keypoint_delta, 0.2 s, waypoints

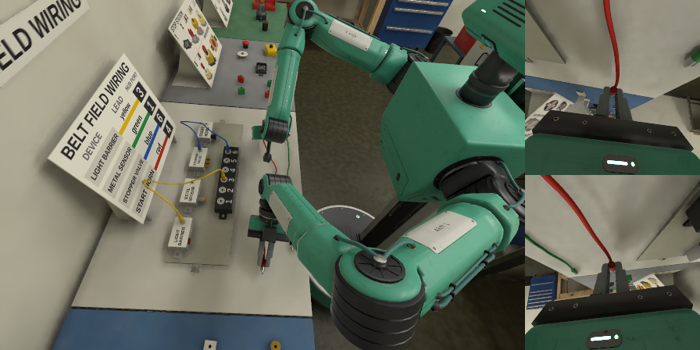R 54 692 734, -13 72 69, -99 -2 -16, 11. L 56 691 229, -10 73 -68, 99 4 -9, 11. Base. Camera 1591, 6 79 60, 100 -7 0

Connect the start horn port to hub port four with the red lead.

R488485508498510485520509492 L492488513499507511521506504 B500500500
